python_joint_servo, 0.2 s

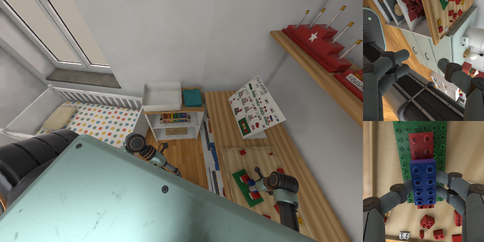R joints -17 19 105 18 -86 52, 330 -327 94, 3 0 -100, 68 -73 2, 25, tips 0 -21 145, 12 22 146, -12 22 146. L joints -38 15 139 59 -94 103, 192 93 272, -10 -72 -68, -3 -68 73, 39, tips 0 29 146, 12 -28 147, -12 -28 147. Torso joints 920. Base. Camera 115 27 868, 50 21 -84, 39 -92 0
right.servo_j([-0.299, 0.335, 1.838, 0.312, -1.495, 0.907])
right.gripper.move(0.025)
right.move_thumb(0.000, -0.021, 0.145)
right.move_index(0.012, 0.022, 0.146)
right.move_middle(-0.012, 0.022, 0.146)
left.servo_j([-0.662, 0.255, 2.426, 1.024, -1.644, 1.797])
left.gripper.move(0.039)
left.move_thumb(0.000, 0.029, 0.146)
left.move_index(0.012, -0.028, 0.147)
left.move_middle(-0.012, -0.028, 0.147)
torso.move(0.920)
base.move(0.000, 0.000, 0.000)

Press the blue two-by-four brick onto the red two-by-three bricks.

right.servo_j([-0.297, 0.331, 1.828, 0.309, -1.488, 0.903])
right.gripper.move(0.011)
right.move_thumb(0.000, 0.003, 0.134)
right.move_index(0.012, 0.002, 0.139)
right.move_middle(-0.012, 0.002, 0.139)
left.servo_j([-0.661, 0.254, 2.426, 1.023, -1.644, 1.797])
left.move_index(0.012, -0.028, 0.146)
left.move_middle(-0.012, -0.028, 0.146)
